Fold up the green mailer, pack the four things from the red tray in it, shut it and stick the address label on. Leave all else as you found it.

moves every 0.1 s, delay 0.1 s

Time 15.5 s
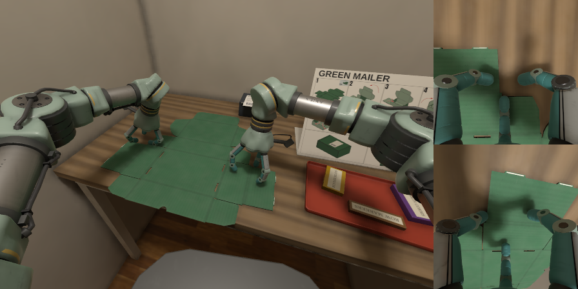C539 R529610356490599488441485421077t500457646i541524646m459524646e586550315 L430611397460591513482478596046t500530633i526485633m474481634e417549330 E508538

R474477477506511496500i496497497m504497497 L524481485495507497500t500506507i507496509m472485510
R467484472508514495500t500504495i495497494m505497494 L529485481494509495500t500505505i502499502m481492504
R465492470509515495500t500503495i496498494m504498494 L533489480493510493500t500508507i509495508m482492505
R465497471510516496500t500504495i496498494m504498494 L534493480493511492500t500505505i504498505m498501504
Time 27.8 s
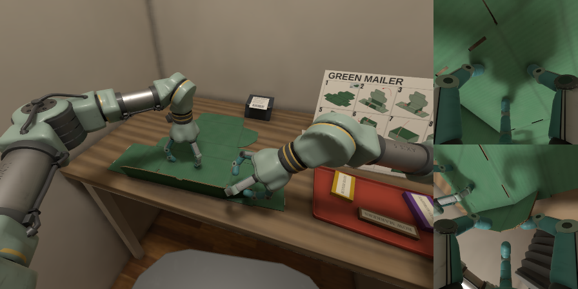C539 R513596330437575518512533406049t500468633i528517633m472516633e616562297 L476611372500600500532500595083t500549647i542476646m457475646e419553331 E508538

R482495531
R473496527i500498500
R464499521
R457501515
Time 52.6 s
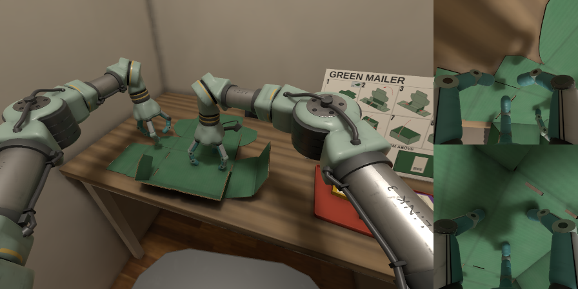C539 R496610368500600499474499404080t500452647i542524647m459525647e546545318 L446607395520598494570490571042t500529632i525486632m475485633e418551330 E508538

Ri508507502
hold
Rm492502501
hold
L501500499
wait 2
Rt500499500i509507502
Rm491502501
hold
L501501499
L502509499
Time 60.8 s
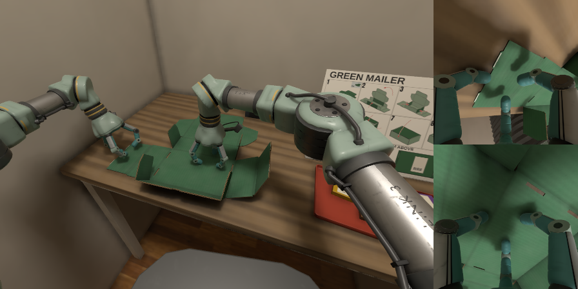C539 R497610368500600501473501404060t500459645i531518644m468519644e548545319 L423610379540591489567479572046t500529632i530483635m475485633e391555315 E508538

L516474496499501497500i488507496
L520471495t500499500i493504499m501501500
L527470493t500497499i492505498m504502498
L534472491t500496499i491506498m505503498
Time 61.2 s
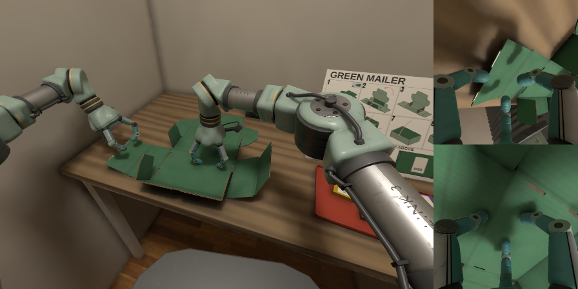C539 R497611368500600501473501404062t500458645i532518644m468520644e548545319 L425602378544589488566477572048t500528633i533481635m475486633e391553315 E508538

L540479489500501500500t500497499
L542488488500501502500t500497499i488507497m504502499
L535499491501501505500t500496499i491505499m504502499
L523506494501500507500t500496499i497502500m504503498
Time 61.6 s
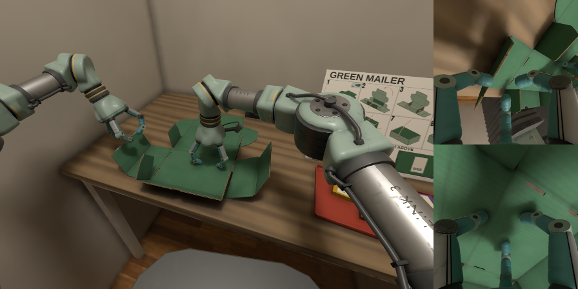C539 R497611368500600501473501404062t500457645i531517644m466520644e548545319 L435594375542590489566477571034t500524631i524486629m480488631e391549315 E508538

L513509497502500509500t500496499i498501501m504503498
L507509498503500509500t500496499i499501501m504503498
L504509499503500510500t500496499i499501502m505502499
L501509500502500509500t500497500
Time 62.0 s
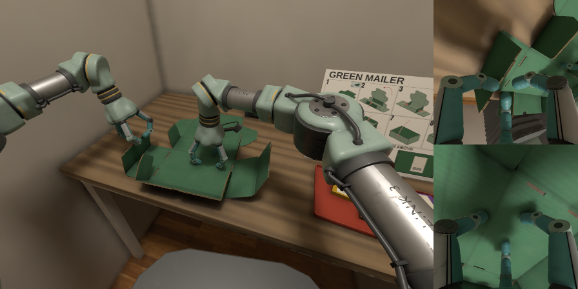C539 R496610368500600501473501404062t500457645i531518644m466520644e547545319 L440595374534594491568482571021t500519630i516490626m485492629e392548316 E508538

L498509501502500509500t500495499i499501503m505503499
L496509501502500508500t500496500i501500504m503502500
L495506501502500508500t500499501i502499503m500500502
L495504501502500508500t500500501i501500502m499500502
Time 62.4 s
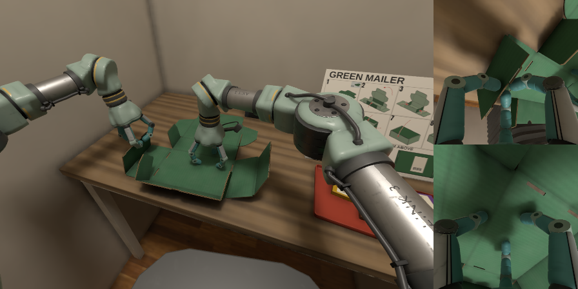C539 R496610368500600501473501404062t500458645i531518644m466520644e547545319 L439599374524597494570487570013t500514629i515491628m490494628e393548316 E508538

L495503502502500508500t500499501i499500501m500500501
L495503502502500507500t500498500i497502500m502501500
L495503502501500506500t500497500i496502499m503501499
L495502501501500506500t500497499i496503498m504502498
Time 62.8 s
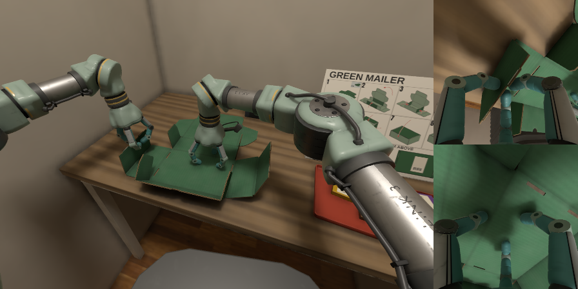C539 R496610368500600501473501404062t500457645i531518644m466520644e548545319 L437600375515599496571492570013t500513630i515491630m490494630e393547316 E508538

L496501501t500497499i496503498m504502498
Lt500496499i495503498m504503498
Lt500496499m504502499
Lt500496498i495503498m504503498
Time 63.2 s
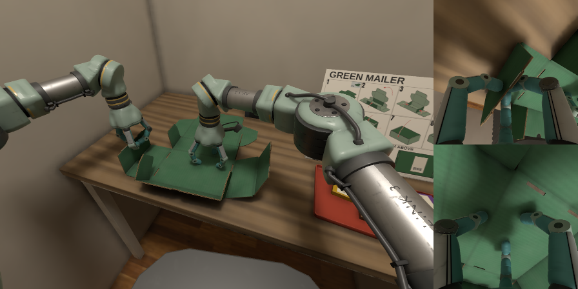C539 R496610368500600501473501404062t500457645i531518644m466520644e547545319 L435601375510599497571495570004t500509630i511494629m494496628e394546317 E508538

Lt500497499m504502499
Lt500497499i495503498m504503498
hold
Lt500496498i494503497m505503497
L504493499501500501500
L508482498501500504500
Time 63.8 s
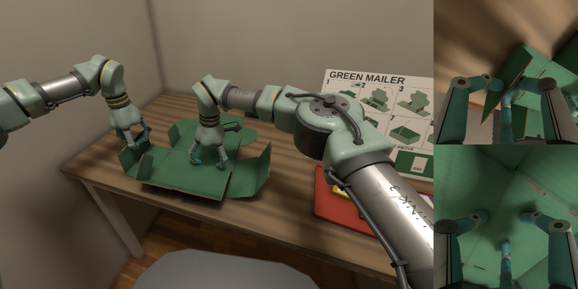C539 R496610368500600501473501404062t500457645i531518644m466520644e548545319 L435601375510599497571495570002t500507630i511494630m494497630e394546317 E508538

L514471496502500506500t500496498
L520467494502500507500m506503497
L525468493502500507500t500495497i493504496m507504496
L529472492501500507500t500496497i494504496m506503496
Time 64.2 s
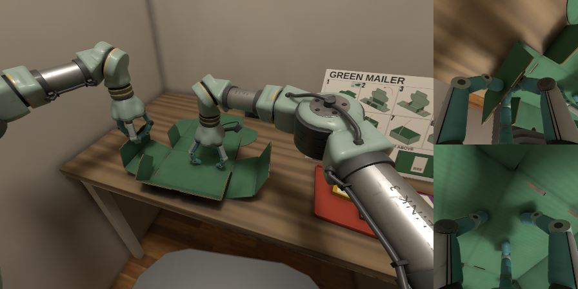C539 R496610368500600501473501404062t500458645i531518644m466520644e548545319 L439592374504600499571498570002t500507631i511494630m494497630e396541317 E508538

L532476491501500507500
L535481490502500507500t500495497i493504496m506503495
L531486491502500506500t500494496i491505495m507504494
L520492494t500495497i493504496m506503496
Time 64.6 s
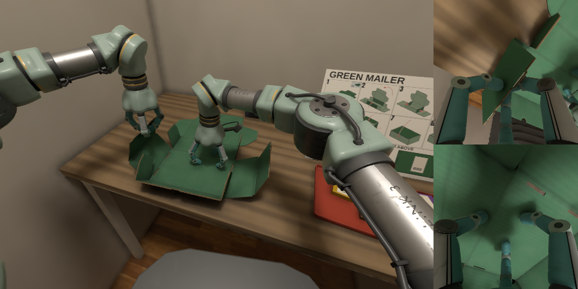C539 R496610368500600501473501404062t500458645i531518644m466520644e547545319 L450585371495600502571502570003t500508632i512494631m494497631e403534320 E508538

L501499500500500500500t500496497i493503497m505502496
L481505506498500495500t500500499i496502499m501500499
L470509508498500492500t500506500i501499501m495496501
L471510508498500492500t500508501i502498502m493495502
